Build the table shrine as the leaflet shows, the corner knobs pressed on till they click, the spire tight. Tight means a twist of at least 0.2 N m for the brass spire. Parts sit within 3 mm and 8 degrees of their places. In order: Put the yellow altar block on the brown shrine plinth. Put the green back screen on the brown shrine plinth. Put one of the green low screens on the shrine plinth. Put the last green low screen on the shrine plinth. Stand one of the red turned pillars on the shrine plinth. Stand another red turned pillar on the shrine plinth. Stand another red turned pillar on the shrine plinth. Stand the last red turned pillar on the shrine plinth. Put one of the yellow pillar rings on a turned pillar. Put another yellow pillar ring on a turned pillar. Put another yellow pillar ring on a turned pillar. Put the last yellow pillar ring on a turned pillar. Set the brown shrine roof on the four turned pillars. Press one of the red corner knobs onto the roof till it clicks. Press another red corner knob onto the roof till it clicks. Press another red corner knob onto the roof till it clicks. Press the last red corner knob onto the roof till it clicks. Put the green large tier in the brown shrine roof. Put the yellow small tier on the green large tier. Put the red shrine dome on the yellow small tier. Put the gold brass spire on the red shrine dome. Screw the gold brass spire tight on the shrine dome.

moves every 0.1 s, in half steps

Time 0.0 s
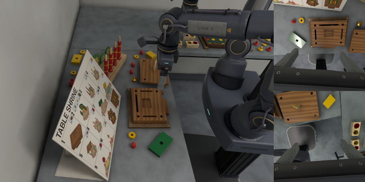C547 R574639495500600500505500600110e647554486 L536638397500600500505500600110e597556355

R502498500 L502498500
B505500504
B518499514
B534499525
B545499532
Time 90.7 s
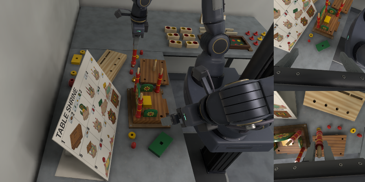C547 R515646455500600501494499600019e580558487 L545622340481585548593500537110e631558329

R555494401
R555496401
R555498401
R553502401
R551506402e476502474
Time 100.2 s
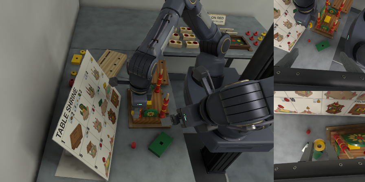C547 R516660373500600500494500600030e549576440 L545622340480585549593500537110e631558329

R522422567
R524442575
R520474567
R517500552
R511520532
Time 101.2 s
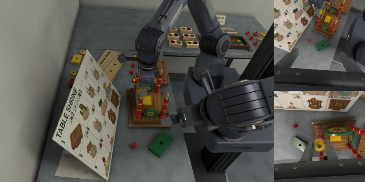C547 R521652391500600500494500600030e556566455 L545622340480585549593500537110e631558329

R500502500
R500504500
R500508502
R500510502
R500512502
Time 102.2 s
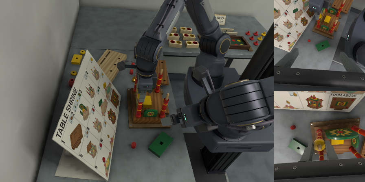C547 R521660391500600500494500600030e554568453 L545622340480585549593500537110e631558329

R503512504
hold
hold
R500500502500500500515
hold
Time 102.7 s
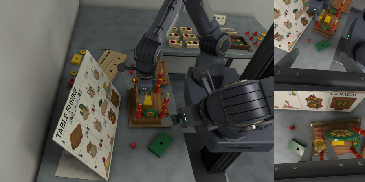C547 R521662391500600500494500600030e553569453 L545622340480585549593500537110e631558329

hold
R502500502
hold
hold
R502488502498500500504
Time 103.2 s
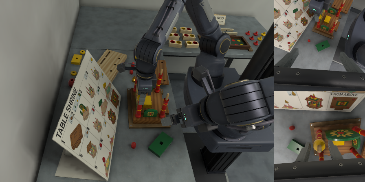C547 R521663391500600500494500600045e553569453 L545622340480585549593500537110e631558329

R502470502
R502452512
R502438528
R501436553e527478550
R500444580
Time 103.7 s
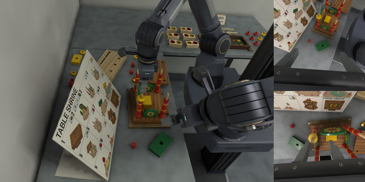C547 R521649398500600499494501600049e558564460 L545622340480585549593500537110e631558329

R500462600
R502476608
R501488612
R501498612
R502506616502500500500
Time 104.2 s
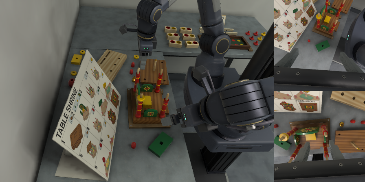C547 R520645424500600499494501600049e571559478 L545622340480585549593500537110e631558329

R503512612
R500516610
R501520612
R502522608
R502526608
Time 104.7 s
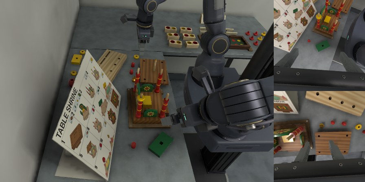C547 R520649454500600499494501600049e582558488 L545622340480585549593500537110e631558329

R501530606
R500536606
R501540606
R501544604
R500548600
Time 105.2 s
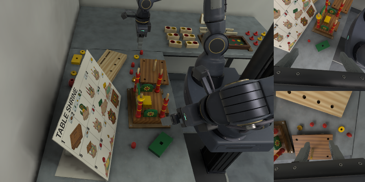C547 R519661484500600499494501600049e584559493 L545622340480585548593500537110e631558329

R500554598
R501558592
R501568585
R500574571e463534536
R501578553
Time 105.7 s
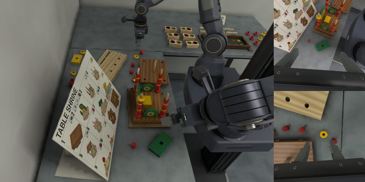C547 R519677505500600499494501600049e576565500 L545622340480585548593500537110e631558329

R501568533
R503552514
R503530504
R502512500
R502502500
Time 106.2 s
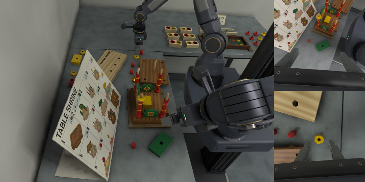C547 R519689509500600500494500600049e570571504 L545622340480585548593500537110e631558329

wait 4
R502498498
hold
hold
hold
R504512499
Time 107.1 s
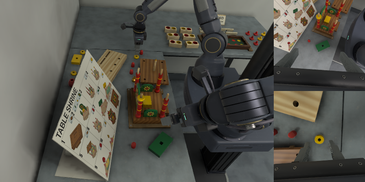C547 R519689509500600500494500600049e570571504 L545622340480585548593500537110e631558329

R506526499
R506538499
R504540499
R502536500
R502526500
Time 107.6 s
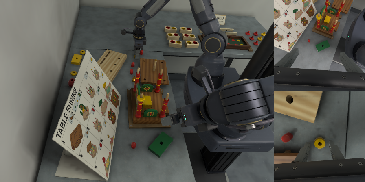C547 R520698509500600500494500600049e564575506 L545622340480585548593500537110e631558329

R502514502
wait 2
R502498500500500500460
R502498500500500500460
R502498500500500500460
hold
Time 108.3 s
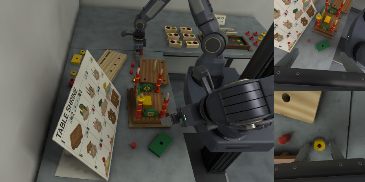C547 R520700509500600500494500600044e563576506 L545622340480585548593500537110e631558329

hold
R502498500500500502463
hold
R502498500500500500500
hold
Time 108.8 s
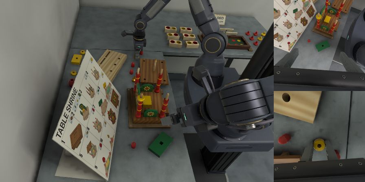C547 R520700509500600500494500600030e564576506 L545622340480585548593500537110e631558329

hold
hold
R502482500
R501462496
R499440478
R501428457
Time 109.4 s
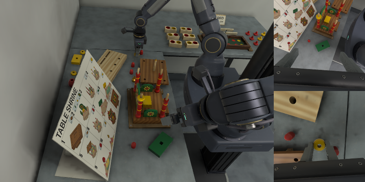C547 R520695508500600500494500600030e567572504 L545622340480585548593500537110e631558329

R501424436
R501428424
R499432415
R500434410
R502440410
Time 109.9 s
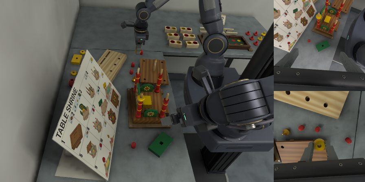C547 R519674487500600500494500600030e576562495 L545622340480585548593500537110e631558329

R499442408
R499444406
R501446404
R501448404
R499452404
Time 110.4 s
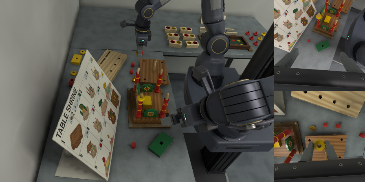C547 R519660462500600500494500600030e579559489 L545622340480585548593500537110e631558329

R500452400
R500456400
R499462404
R500470410
R502484430
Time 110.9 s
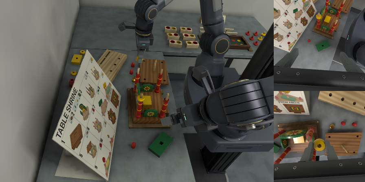C547 R518650439500600500494500600030e574558481 L545622340480585548593500537110e631558329

R502496449
R501512475
R500522492
R502518502
hold
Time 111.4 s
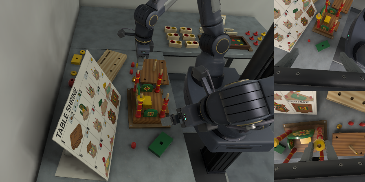C547 R518652429500600500494500600030e570559478 L545622340480585548593500537110e631558329

hold
hold
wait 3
R500500502
hold
hold
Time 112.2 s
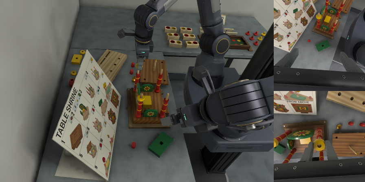C547 R518652430500600500494500600030e570559478 L545622340480585548593500537110e631558329

R502498502
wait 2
R502502502
R502504502
R502508502
R502510502
R502510502e491506504
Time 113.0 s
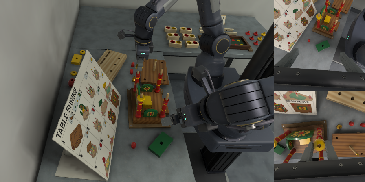C547 R518654430500600500494500600030e569560477 L545622340480585548593500537110e631558329

R502518502
R502532502
R502538502
R502528502
R502516500
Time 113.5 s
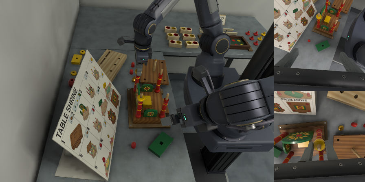C547 R518661430500600500494500600030e566562477 L545622340480585548593500537110e631558329

R502506500
hold
hold
R502500502500500500516
hold
hold
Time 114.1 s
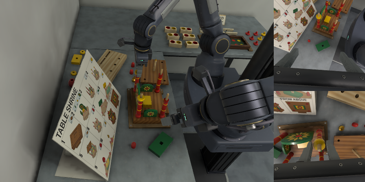C547 R518662430500600500494500600043e565562477 L545622340480585548593500537110e631558329

hold
hold
hold
R500490502500500500504
R500476502
R493472506500498502500
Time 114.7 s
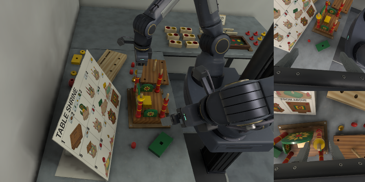C547 R518660430500600500494500600050e566561477 L545622340480585548593500537110e631558329

R478476513
R456488523499498504500
R434498534499496506500
R419508541500494508500
R409514545498492511500
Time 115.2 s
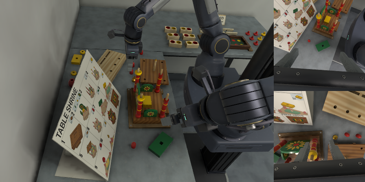C547 R505658436496600500491500600050e563564479 L545622340480585548593500537110e631558329

R408520548499492513500
R406522548499490515500
R407524546499490515500
R407524544497490515500
R407528542497490515500
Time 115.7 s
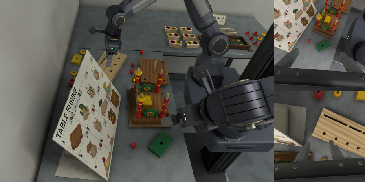C547 R479664448485599497482500598050e552572481 L545622340480585548593500537110e631558329

R407530542497490515500
R408534539497490515500
R410534539497490515500
R408540537497490515500
R411546535497492513500e452580514
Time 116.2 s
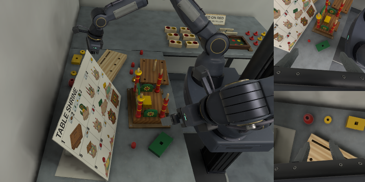C547 R454674459473596492473500596050e540587484 L545622340480585548593500537110e632558329

R420550529496492511500
R431554522498494509500
R451548510499496506500
R472540502499498504500
R487524499
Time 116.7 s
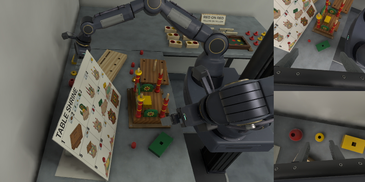C547 R438687464468594489468500595050e530606484 L545622340480585548593500537110e632558329

hold
hold
hold
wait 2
R502498498
hold
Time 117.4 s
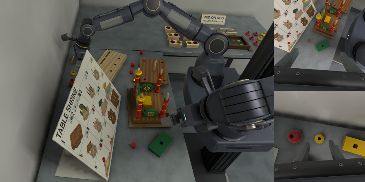C547 R438688463468594489468500595050e530607484 L545622340480585548593500537110e632558329

hold
hold
R498510500
R494524499
R489538498
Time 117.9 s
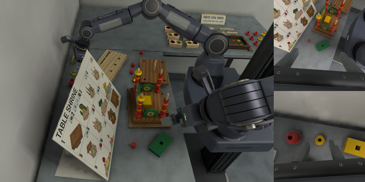C547 R437692463468594489468500595050e529609483 L545622340480585548593500537110e632558329

R487540497
R491536496
R493526497
R498514498
R500502500
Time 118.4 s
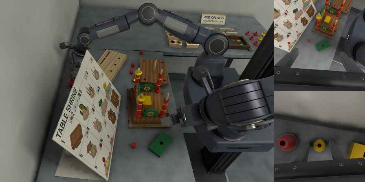C547 R434699462468594489468500595050e526617481 L545622340480585548593500537110e632558329

hold
R502498500500500500460
R502498502500500500460
R502498502500500500460
hold
R502498500
R502498500500500500464
hold
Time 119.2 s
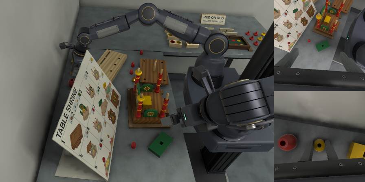C547 R434699462468594489468500595031e526617481 L545622340480585548593500537110e632558329

hold
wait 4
R502482500
R506462499
R524444495500498502500
R545436489500494502500
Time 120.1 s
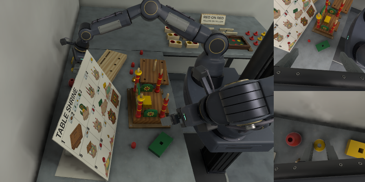C547 R436693461467594489468500595031e528611482 L545622340480585548593500537110e632558329

R566430482500492500500
R579432478500490498500
R587436476500488498500
R590442473500488498500
R592444473500486500500e560430522
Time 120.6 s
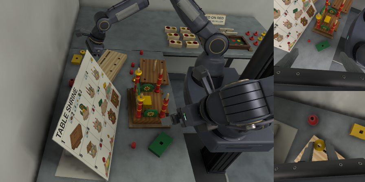C547 R456676456468594486459500591031e541587488 L545622340481585548593500537110e632558329

R592448473500486500500
R595450474500486498500
R598450471500484498500
R598452471500484498500
R596454472498484498500
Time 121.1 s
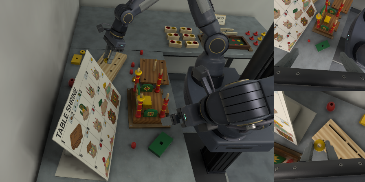C547 R484662448471594482446500584031e559571492 L545622340481585549593500537110e631558329

R598456471498484498500
R598458471500484500500
R600460471500484500500
R602460471500484500500
R600464471500484498500
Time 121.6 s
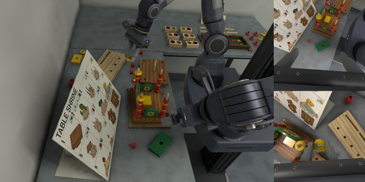C547 R510651441473594478435499576031e580560492 L545622340481585548593500537110e631558329

R602466471500486498500
R600470471500488498500
R600474471500488500500
R598482471500488500500
R590492473500490498500
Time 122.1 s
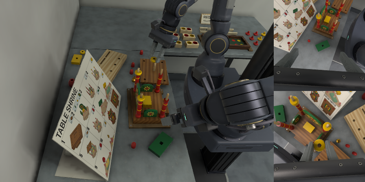C547 R533645434475594476428499569031e604555490 L545622340480585548593500537110e631558329

R571508479500492498500
R548520486
R523528493
R508530498
R502520500
